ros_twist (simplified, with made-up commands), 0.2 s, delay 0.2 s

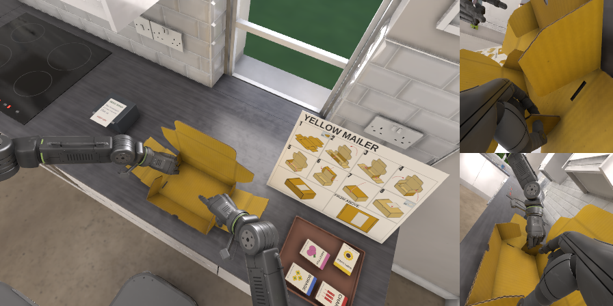R 471 -100 120, 6 34 -94, 35 87 34, 61, tips 12 -11 103, 13 89 104, 5 37 63, -8 34 55, -18 33 50. L 561 108 30, 46 -2 -89, -7 100 -5, 0, tips 13 -31 90, 16 -42 92, 5 -38 51, -8 -36 47, -18 -35 43. Base. Camera 290 -220 844, 46 20 -87, 48 -88 5

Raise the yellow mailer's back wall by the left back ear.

right_twist: {linear: {x: 0.000, y: 0.000, z: 0.000}, angular: {x: 0.00, y: 0.00, z: 0.00}}
right_gripper: {position: 0.050}
right_thumb: {thumb_x: 0.145, thumb_y: 0.105, thumb_z: 0.007}
right_index: {index_x: 0.008, index_y: 0.038, index_z: -0.013}
right_middle: {middle_x: 0.000, middle_y: 0.005, middle_z: 0.065}
right_ring: {ring_x: 0.000, ring_y: -0.005, ring_z: 0.030}
right_little: {little_x: 0.005, little_y: -0.005, little_z: 0.005}
left_twist: {linear: {x: 0.000, y: 0.000, z: 0.000}, angular: {x: 0.00, y: 0.00, z: 0.00}}
left_gripper: {position: 0.000}
left_thumb: {thumb_x: 0.000, thumb_y: 0.000, thumb_z: 0.000}
left_index: {index_x: 0.000, index_y: 0.000, index_z: 0.000}
left_middle: {middle_x: 0.000, middle_y: 0.000, middle_z: 0.000}
left_ring: {ring_x: 0.000, ring_y: 0.000, ring_z: 0.000}
left_little: {little_x: 0.000, little_y: 0.000, little_z: 0.000}
cmd_vel: {linear: {x: 0.000, y: 0.000}, angular: {z: 0.00}}
